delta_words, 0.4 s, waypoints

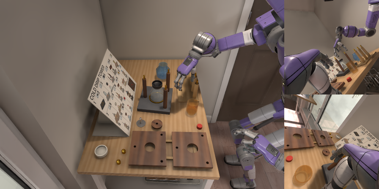R 187 652 773, 1 100 0, -81 1 -58, 79, tips 15 0 125, 24 94 126, 7 94 125, -10 40 66. L 383 732 473, -54 62 57, 43 78 -45, 73, tips 15 -3 125, 24 -91 126, 6 -90 125, -10 -40 66. Base. Camera 827, -4 68 73, 100 5 0

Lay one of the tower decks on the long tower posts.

R right 18 down 39 near 106 ccw 25 open 1t500500500i500501500m500499500r500500500 L right 0 open 1t500500500i500500500m500500500r500500500 B500500500
